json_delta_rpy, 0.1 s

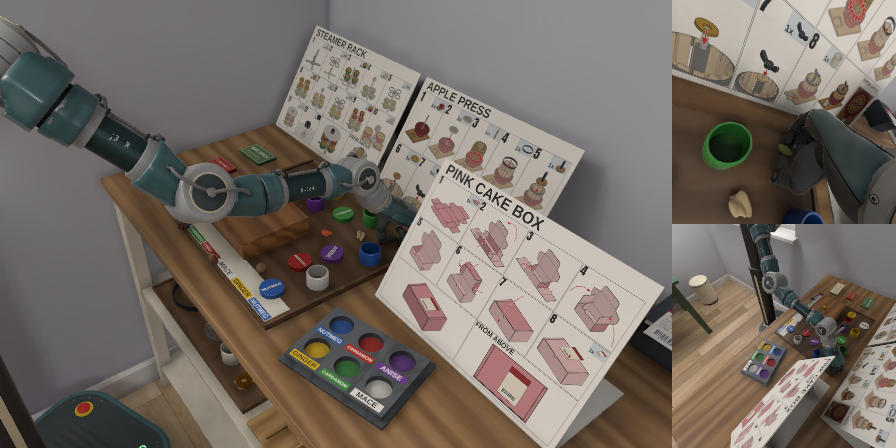R 579 -568 4, 0 -1 -100, 71 -71 1, 10, tips 17 29 106, 17 65 107, 6 43 75, -10 40 67, -21 39 60. Base. Camera -353 -976 812, 68 42 -60, 53 -85 1

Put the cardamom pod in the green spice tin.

{"arm": {"grip": 0.05, "index": {"index_x": 0.0, "index_y": -1.9, "index_z": 0.1}}}
